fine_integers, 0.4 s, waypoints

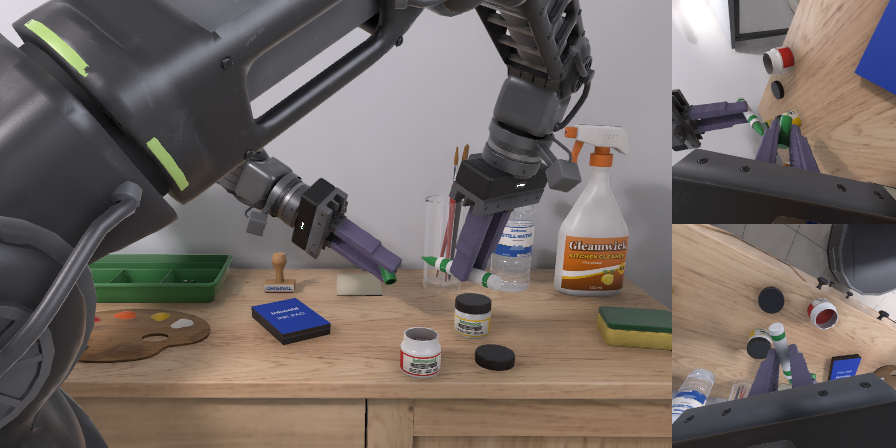R 651 -68 114, 5 34 -94, -99 13 -1, 17. L 635 50 89, 33 -81 -48, 31 58 -76, 16. Camera 27 -465 350, 68 69 -24, 71 -70 0
65111,-6802,11402,-18791,21458,3318,1671,63542,5031,8881,1673,23752,-12626,1640

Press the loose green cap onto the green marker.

65126,-6807,11356,-18796,21483,3297,141,65926,6794,9835,-4070,22974,-15850,0
